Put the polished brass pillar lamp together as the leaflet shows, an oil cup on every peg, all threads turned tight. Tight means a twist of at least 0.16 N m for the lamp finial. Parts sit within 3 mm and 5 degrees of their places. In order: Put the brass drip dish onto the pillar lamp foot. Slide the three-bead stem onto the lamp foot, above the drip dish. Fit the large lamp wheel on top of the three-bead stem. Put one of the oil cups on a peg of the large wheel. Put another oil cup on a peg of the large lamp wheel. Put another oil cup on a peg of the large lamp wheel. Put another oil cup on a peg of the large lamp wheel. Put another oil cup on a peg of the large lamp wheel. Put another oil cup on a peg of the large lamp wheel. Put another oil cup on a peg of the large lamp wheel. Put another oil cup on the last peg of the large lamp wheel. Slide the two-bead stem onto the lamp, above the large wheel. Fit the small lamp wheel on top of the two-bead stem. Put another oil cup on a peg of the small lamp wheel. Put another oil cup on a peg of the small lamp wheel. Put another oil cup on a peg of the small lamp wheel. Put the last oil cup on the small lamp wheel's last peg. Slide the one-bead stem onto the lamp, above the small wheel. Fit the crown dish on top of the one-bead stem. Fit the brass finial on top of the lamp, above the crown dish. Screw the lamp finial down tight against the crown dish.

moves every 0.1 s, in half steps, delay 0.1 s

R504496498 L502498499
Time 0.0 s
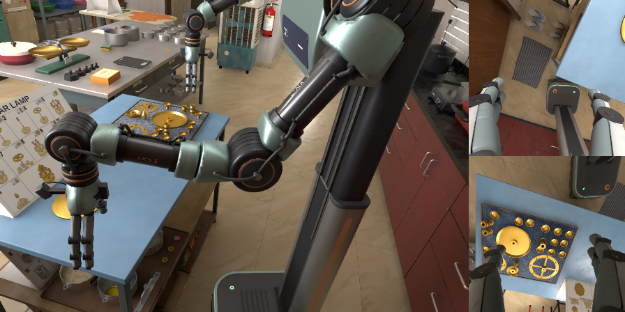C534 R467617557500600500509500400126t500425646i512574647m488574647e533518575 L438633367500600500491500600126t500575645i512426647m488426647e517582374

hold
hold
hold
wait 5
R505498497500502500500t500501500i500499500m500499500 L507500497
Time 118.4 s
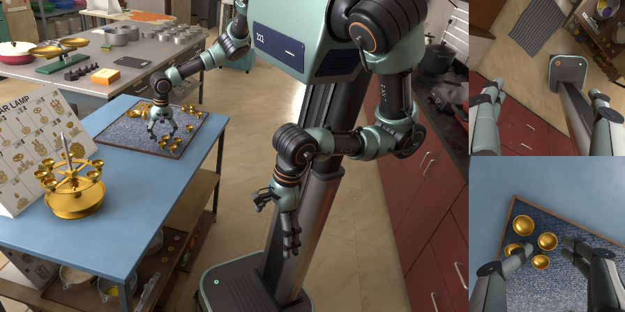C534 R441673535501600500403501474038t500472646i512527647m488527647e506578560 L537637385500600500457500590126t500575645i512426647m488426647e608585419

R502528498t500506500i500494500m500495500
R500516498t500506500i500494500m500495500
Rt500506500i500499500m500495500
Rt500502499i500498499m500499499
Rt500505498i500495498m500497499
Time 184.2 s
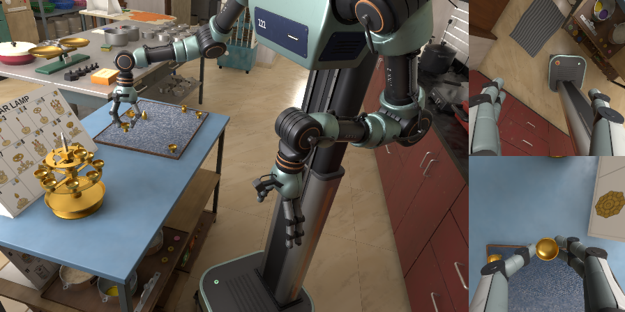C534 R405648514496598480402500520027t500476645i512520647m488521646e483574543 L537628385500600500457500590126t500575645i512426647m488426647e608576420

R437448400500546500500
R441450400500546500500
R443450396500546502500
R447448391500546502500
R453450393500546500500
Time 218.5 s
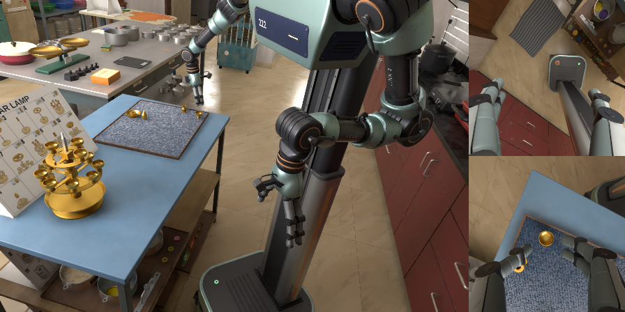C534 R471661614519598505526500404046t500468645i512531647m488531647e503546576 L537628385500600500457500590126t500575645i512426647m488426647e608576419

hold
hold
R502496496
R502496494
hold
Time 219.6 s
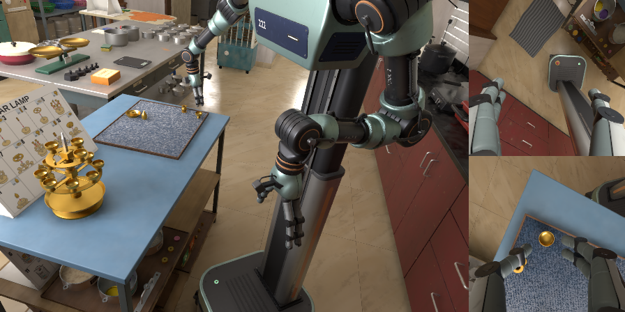C534 R471664613520598505526500403046t500468645i512531647m488531647e503550577 L537631385500600500457500590126t500575645i512426647m488426647e608580419

R500530500e498534500 L500532498e500536500
R500518500e498522500 L500520498e498522502
hold
L502500498
hold
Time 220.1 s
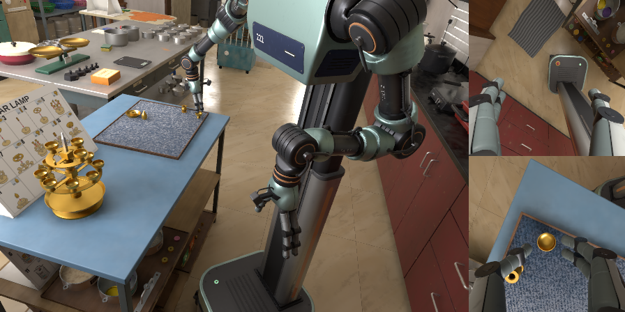C534 R470669613520598505526500403046t500468645i512531647m488531647e503554577 L537637385500600500457500590126t500575645i512426647m488426647e608585419

R502498496
Rt500501500i500499500m500499500
R502508500t500505500i500495500m500495500
R504524504
R504534502502500498500t500505500i500495500m500495500
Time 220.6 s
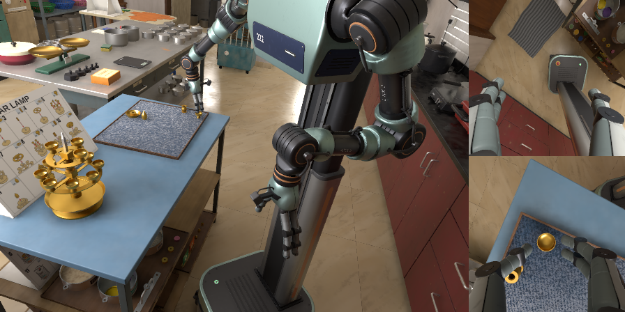C534 R471671614520598505526500403040t500471645i512528647m488528647e502558575 L537637385500600500457500590126t500575645i512426647m488426647e608585420

R502534500t500505500i500495500m500495500
R502524496500500500500t500505500i500495500m500495500
Rt500505500i500495500m500495500
Rt500499500i500499500m500495500
Rt500503499i500498499m500499499
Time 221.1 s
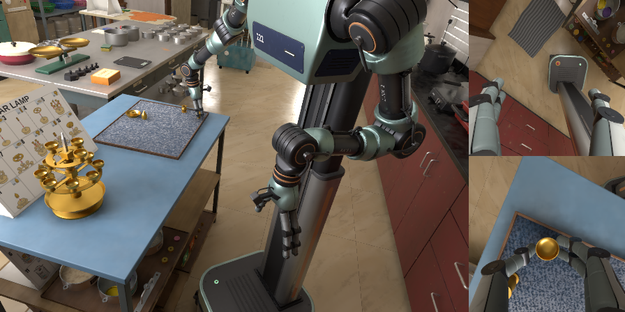C534 R471677614520598505526500403029t500476646i512522647m488522647e500565570 L537637385500600500457500590126t500575645i512426647m488426647e608585420

Rt500507498i500496499m500497499
Rt500510497i500495498m500496498
Rt500507498m500496499
hold
Rm500495499
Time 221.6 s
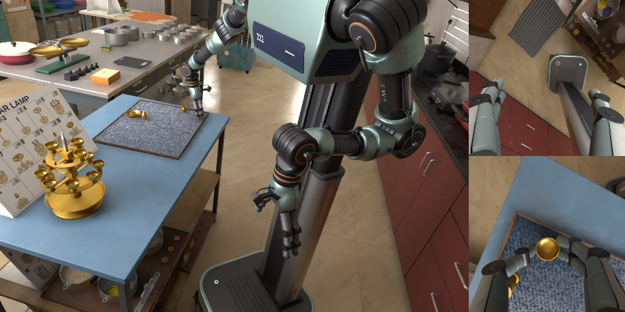C534 R471678614520598505526500403028t500477645i512522646m488522646e500565570 L537637385500600500457500590126t500575645i512426647m488426647e608585420

Rt500507498i500495499
hold
Ri500494499
R500492500
R500474500
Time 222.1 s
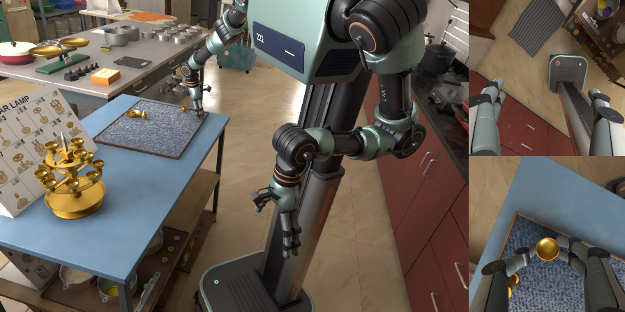C534 R471677614520598505526500403028t500477645i512522647m488522646e500565570 L537637385500600500457500590126t500575645i512426647m488426647e608585420

R498456496t500508498m500494499
R491448483500504500500
R479446463500510500500m500494498
R464452436500516500500i500493498
R452462417500522500500t500509497m500493498
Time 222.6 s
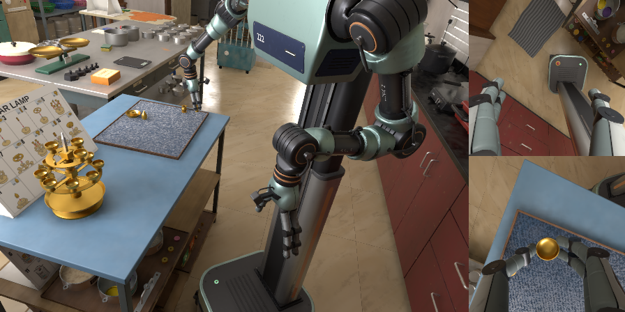C534 R466665606520598505519501402028t500477645i512522647m488522646e500547580 L537637385500600500457500590126t500575645i512426647m488426647e608585419

R442464408498526500500
R437462404498526500500
R435460398500528498500
R437460396500528498500
R435458394498528500500
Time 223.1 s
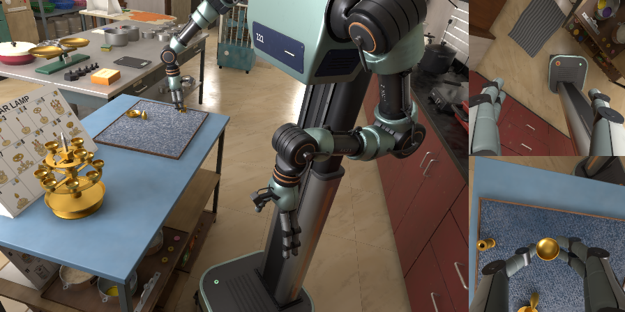C534 R449655579522598500494501400027t500477645i512522647m488522646e490539580 L537637385500600500457500590126t500575645i512426647m488426647e608585420

R431456392498530502500
R433458394500530500500
R433460394500528500500
R431460390500528500500
R433460394500528500500
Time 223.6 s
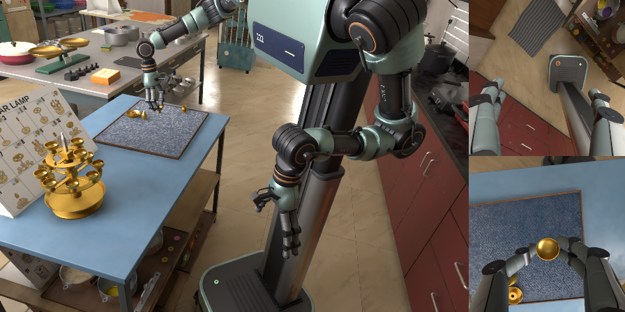C534 R430643549521598494467501406027t500477645i512522647m488522646e488554572 L537637385500600500457500590126t500575645i512426647m488426647e608585420

R433458394500530502500
R430456390500530502500
R431458392500528500500
R431458390500528500500
R433458390500528502500
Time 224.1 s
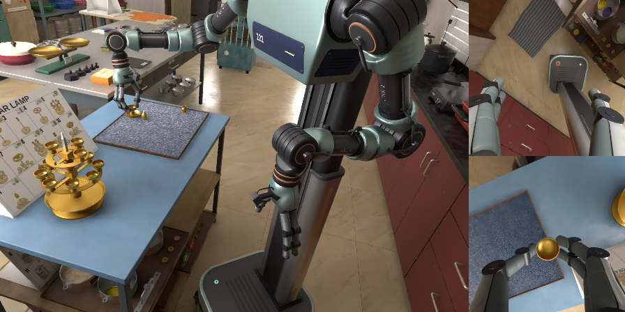C534 R408631517518598488440501420027t500477645i512522647m488522646e476574549 L537637385500600500457500590126t500575645i512426647m488426647e608585420

R435458394500528502500
R435458392500530502500
R434458388500530500500
R438460388500528500500
R441460390500528502500
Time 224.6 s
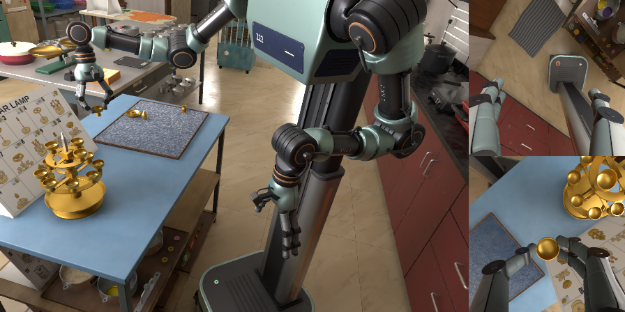C534 R391622489515598484422501437027t500477645i512522647m488522646e459575518 L537637384500600500457500590126t500575645i512426647m488426647e608585420

R442462388500530502500
R446464385500530502500
R452468379500530502500
R464474378500528502500
R484488377500526502500
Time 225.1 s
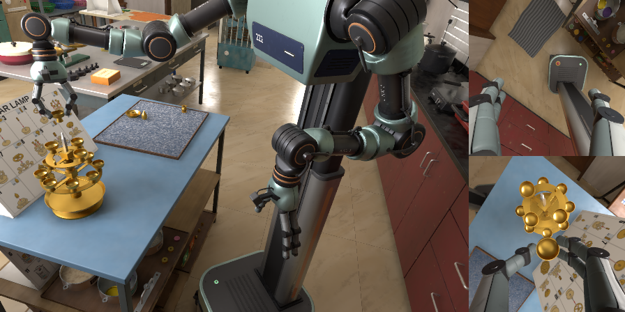C534 R376614457509598481408501462027t500477645i512522647m488522646e447560491 L537637384500600500457500590126t500575645i512426647m488426647e608585420

R508504383500524502500
R542524405500516502500
R560542432498508502500
R546558465498504502500
R523558486
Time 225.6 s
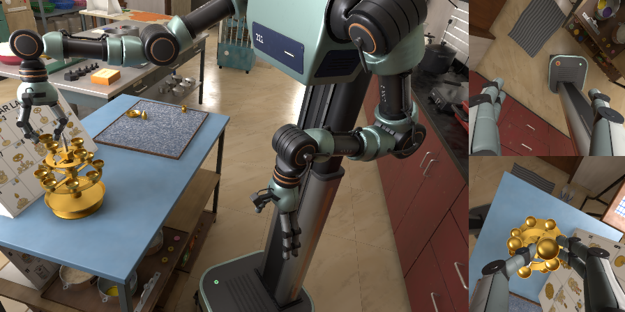C534 R385622434506598480403500474027t500477645i512522647m488522646e454564479 L537637384500600500457500590126t500575645i512426647m488426647e608585420

R510536499
R504510502
hold
hold
hold
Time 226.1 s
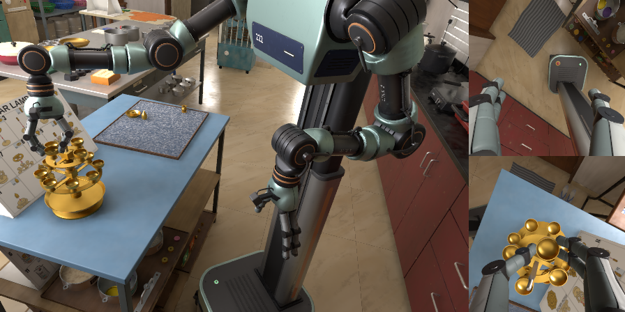C534 R386627433506598480403500474027t500477645i512522647m488522646e455565479 L537637384500600500457500590126t500575645i512426647m488426647e608585420

hold
R502496504
hold
R502498504
hold
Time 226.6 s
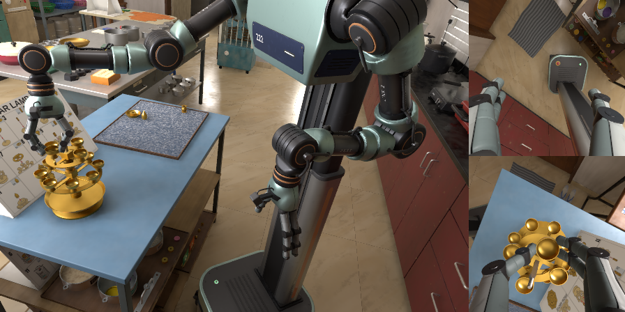C534 R386627434506598480403500474027t500477645i512522647m488522646e455565479 L537637384500600500457500590126t500575645i512426647m488426647e608585420

hold
hold
R504504496502500504500
R504514494504500506500
R504516494502500506500
R504514498502500504500
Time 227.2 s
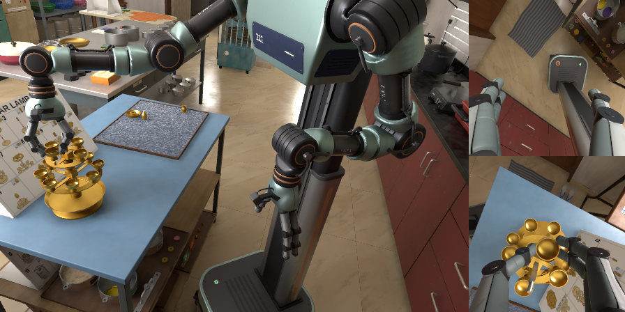C534 R386629433503598481403498474027t500477645i512522647m488522646e456567478 L537637384500600500457500590126t500575645i512426647m488426647e608585420

R502514500
R502512502
R502506502
hold
hold
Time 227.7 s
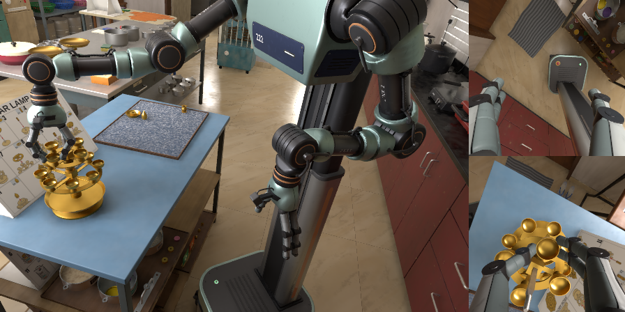C534 R386633433502598482403497474027t500477645i512522647m488522646e456566478 L537637384500600500457500590126t500575645i512426647m488426647e608585420

R502498502500498500500t500506498i500495498m500495498
R502498502500496500500t500502500i500498500m500498500
R502496502500496500500t500499500i500501500m500501500
R502490502t500498500i500502500m500502500
R500460500500502500500t500497500i500503500m500503500
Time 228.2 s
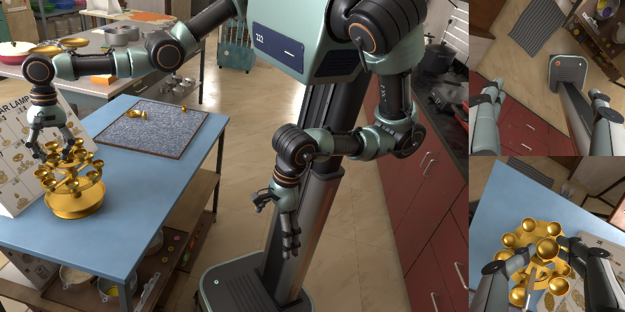C534 R386632433503598482404497472031t500475646i512523647m488523647e456566478 L537637384500600500457500590126t500575645i512426647m488426647e608585420

R494428502500510500500t500496500i500504500m500504500
R481414513504522500500t500495500i500506500m500506500
R472414532508532497500i500505500
R484440565514546495500
R500468596518558495500t500499500
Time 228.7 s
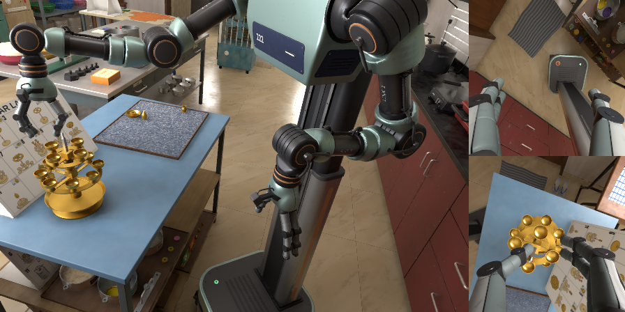C534 R381612441500599488400500497042t500470646i512529647m488529647e453564480 L537637384500600500457500590126t500575645i512426647m488426647e608585420

R518500615520560493500
R528518622520560493500
R534532624516560493500
R536538618508556495500
R538546616506554498500
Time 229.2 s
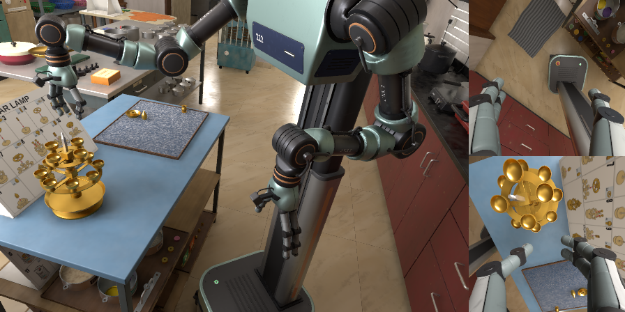C534 R388618473503600501414502551043t500469646i512530647m488530647e459576499 L537637384500600500457500590126t500575645i512426647m488426647e608585420

R540550616504556500500
R538550614504556500500
R540552614504554500500
R539552610504552502500
R540554612504554502500
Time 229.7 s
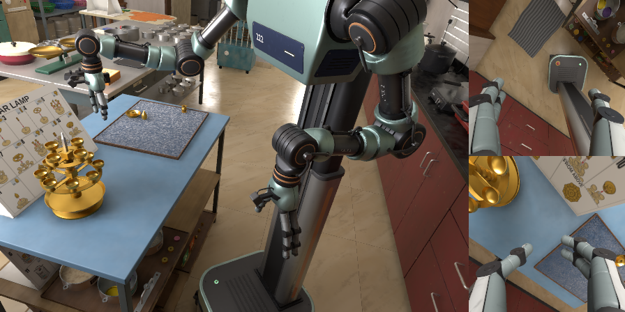C534 R398633505504600504452499588043t500469646i512530647m488530647e471582528 L537637385500600500457500590126t500575645i512426647m488426647e608585420

R540552612502554502500
R540550612502554502500
R542548615504554502500
R542546615504552502500
R542540613502550504500
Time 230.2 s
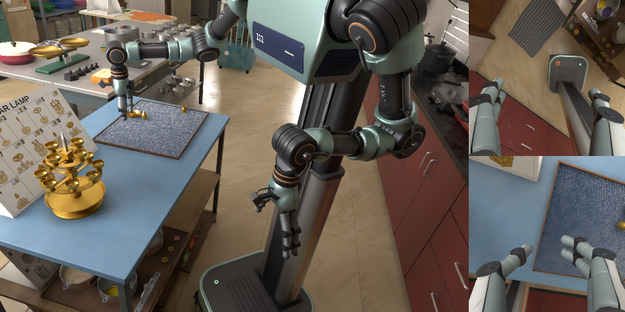C534 R409647537505600504501495600043t500469646i512530647m488530647e482575553 L537637385500600500457500590126t500575645i512426647m488426647e608585420

R544536615502550504500
R544530615502550502500
R544524617502548502500
R546520621502548506500
R546514621505546510500
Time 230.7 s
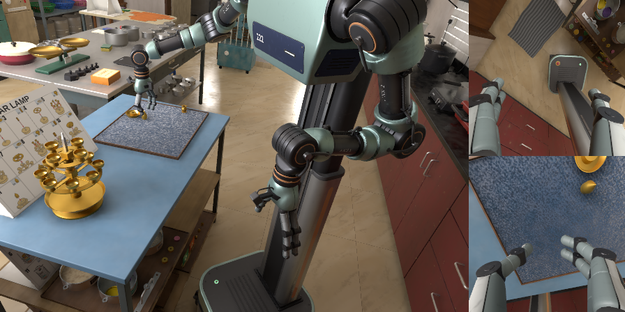C534 R421656569503600504547495588043t500469646i512530647m488530647e489560569 L537637385500600500457500590126t500575645i512426647m488426647e608585420

R548508623509544513500
R550506619511542519500
R554502617515540521500
R554500615517538521500
R558504612519536519500
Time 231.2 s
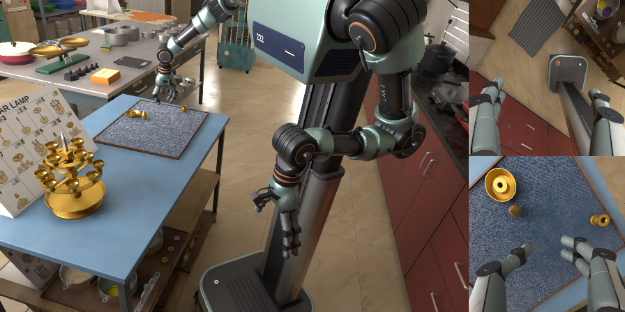C534 R435658606489598519580497560043t500469646i512530647m488530647e493544579 L537637385500600500457500590126t500575645i512426647m488426647e608585419

R565510608519534517500
R568522592515528513500
R567532572511520509500
R545542541506512506500
R521544517
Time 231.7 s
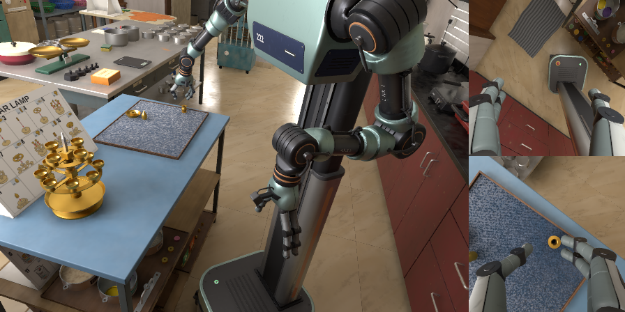C534 R450665626485594531591500543043t500469646i512530647m488530647e502551578 L537637385500600500457500590126t500575645i512426647m488426647e608585419

R506530500
hold
hold
hold
hold
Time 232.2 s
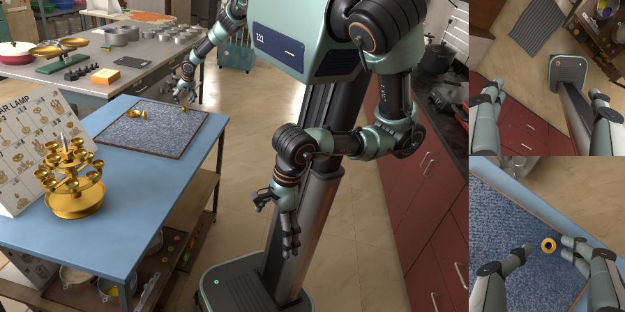C534 R451669626485594531591500542043t500469646i512530647m488530647e503556576 L537637385500600500457500590126t500575645i512426647m488426647e608585419

hold
hold
R498498496
hold
hold
hold
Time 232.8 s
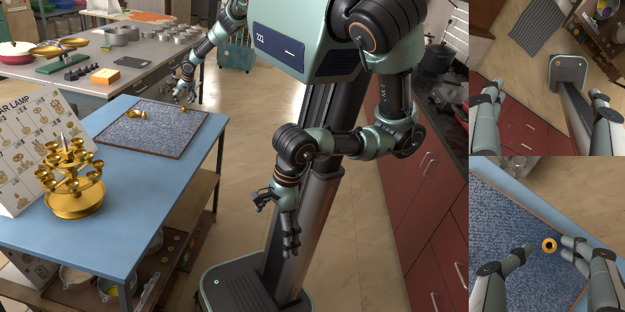C534 R450669626485594531591500542043t500469646i512530647m488530647e503556576 L537637385500600500457500590126t500575645i512426647m488426647e608585420

R506514498t500505500i500495500m500495500
R508530497
R506534498t500505500i500495500m500495500
R504530498t500505500i500495500m500495500
R502516498t500505500i500495500m500495500
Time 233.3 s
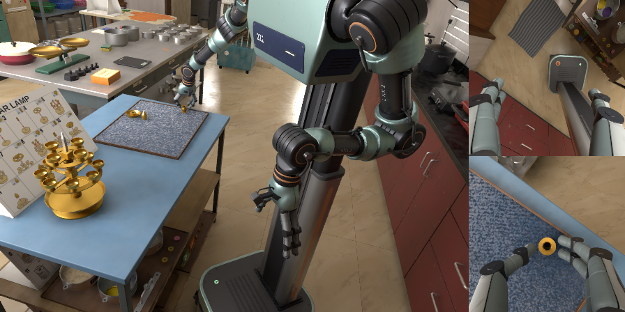C534 R451676626485594531591500542031t500475646i512524647m488524647e502565570 L537637385500600500457500590126t500575645i512426647m488426647e608585420

Rt500505500i500495500m500495500
Rt500505500i500494500m500495500
Rt500505500i500495500m500495500
Rt500501500i500499500m500495500
Rm500495500
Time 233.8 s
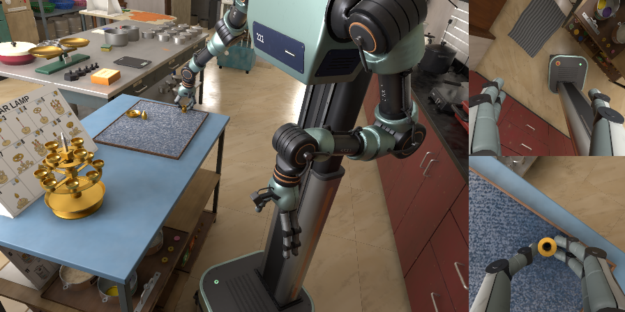C534 R451677626485594531591500542021t500480646i512519647m488516647e501566569 L537637385500600500457500590126t500575645i512426647m488426647e608585420

Rt500500499m500495500
Rt500505498i500496499m500498499
Rt500510497i500493498m500496498
Rt500511497i500493498m500495498
Ri500493498m500495498
R502498498t500509497m500494498
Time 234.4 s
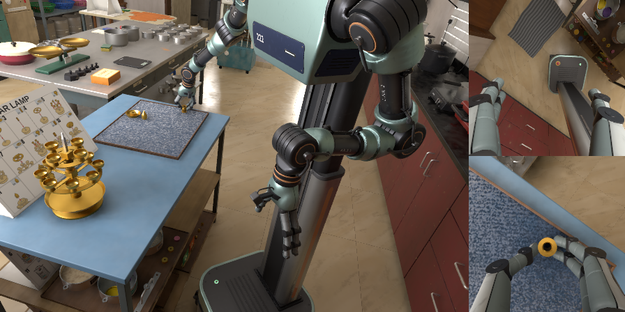C534 R451677626485594531591500542018t500481646i512518647m488515647e501566569 L537637385500600500457500590126t500575645i512426647m488426647e608585420

hold
Ri500492498
hold
Ri500492497m500493497
hold
Rt500510496
R502498498
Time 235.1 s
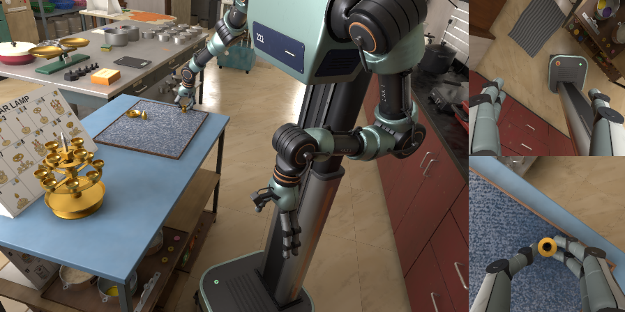C534 R451677626485594531591500542018t500481646i512518647m488515646e501566569 L537637385500600500457500590126t500575645i512426647m488426647e608585420

Ri500492497
R502488500t500511496
R502468500i500491497
R490454495500498500500m500492497
R477456486500494500500
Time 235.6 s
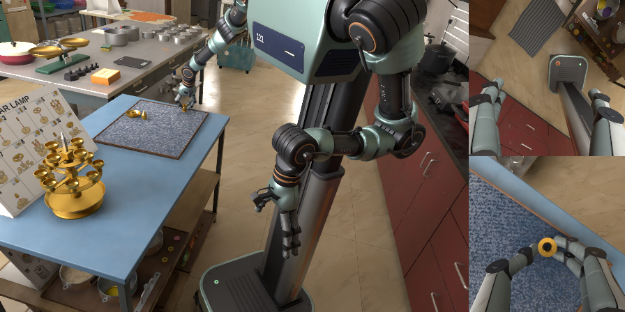C534 R451673626485594531591500543018t500481645i512518647m488515646e503560574 L537637385500600500457500590126t500575645i512426647m488426647e608585419

R457466461500486500500
R437478430500476500500
R430480407500468500500
R431474390500462500500
R440468384500462500500
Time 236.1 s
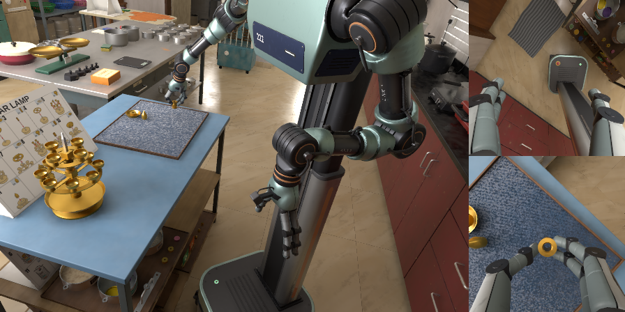C534 R436666609479594528579500561018t500481645i512518647m488515646e500552577 L537637385500600500457500590126t500575645i512426647m488426647e608585419

R450466385498464500500
R454464385498462500500
R458460383500462500500
R460458382500464500500
R460456378498462500500
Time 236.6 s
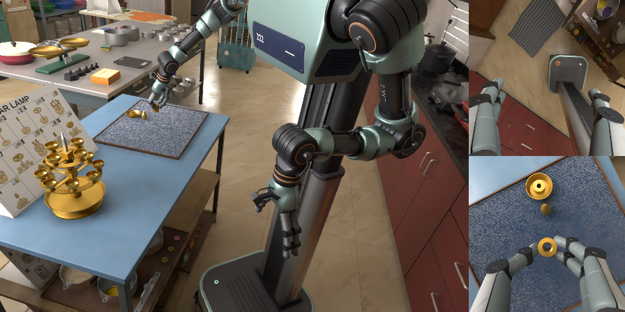C534 R422657577471594519553500585018t500481645i512518647m488515646e495546578 L537637385500600500457500590126t500575645i512426647m488426647e608585420

R466456384498464500500
R468454382500464500500
R470452378500462500500
R472452380500462500500
R474452381498464500500
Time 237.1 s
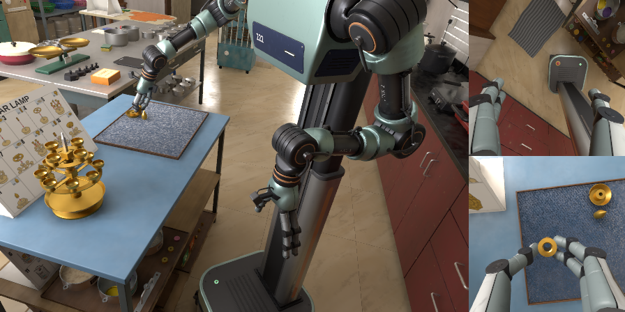C534 R413644544467594507520499598018t500481645i512518647m488515646e493555574 L537637385500600500457500590126t500575645i512426647m488426647e608585420

R474452381498464500500
R474450377500462500500
R474450377500462500500
R476450381500464500500
R476448377500464502500
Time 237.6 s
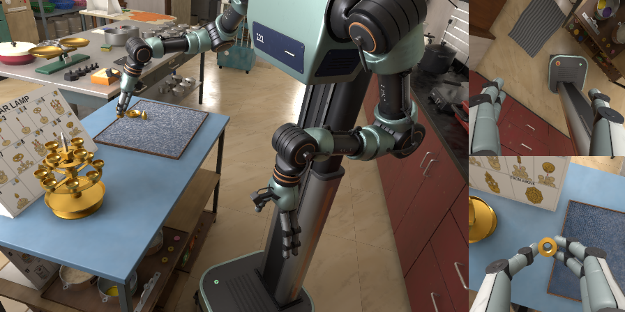C534 R405632511467594495485500599018t500481645i512518647m488515646e490578554 L537637385500600500457500590126t500575645i512426647m488426647e608585420

R478448379500464502500
R478448379500464500500
R478450383500464500500
R478448381500464500500
R480448381500464500500
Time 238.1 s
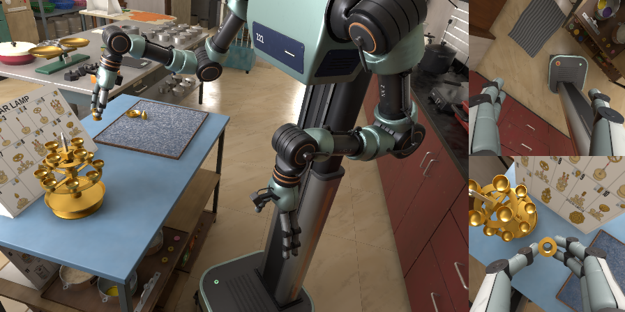C534 R398618477470594484452500588018t500481645i512518647m488515646e480590519 L537637384500600500457500590126t500575645i512426647m488426647e608585420

R480450383500464500500
R483462399500470502500
R489482425498478502500
R495496456498486500500
R499500486
